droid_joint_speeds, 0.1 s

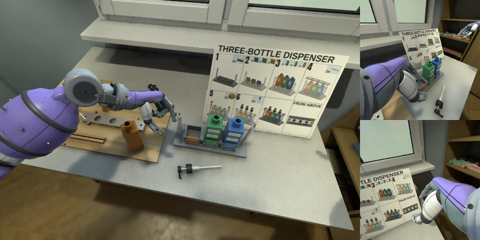R joints 27 21 52 122 45 -94 30, 408 -449 243, 45 45 -77, 71 -70 0, 31, tips 15 15 124, 15 78 125, 6 43 74, -10 40 66. L joints 50 45 -36 117 77 -61 20, 411 54 182, -33 -48 -81, -82 57 -1, 25, tips 15 -19 125, 15 -75 126, 6 -43 74, -10 -40 66. Torso joints 456. Base. Head 3 54. Camera 148 4 572, 58 3 -81, 5 -100 0

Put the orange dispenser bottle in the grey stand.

[0.00, 0.00, 0.00, 0.00, 0.00, 0.00, 0.00, 0.68, 0.000, 0.000, 0.000, 0.000, 0.000, 0.000, 0.000, 0.000, 0.000, 0.000, 0.000, 0.000, -0.73, 0.66, 0.56, 0.35, -0.38, 0.61, 0.77, 0.74, 0.000, 0.000, 0.000, 0.000, 0.000, 0.000, 0.000, 0.000, 0.000, 0.000, 0.000, 0.000, 0.000, 0.000, 0.000, 0.00, 0.00, 0.00]
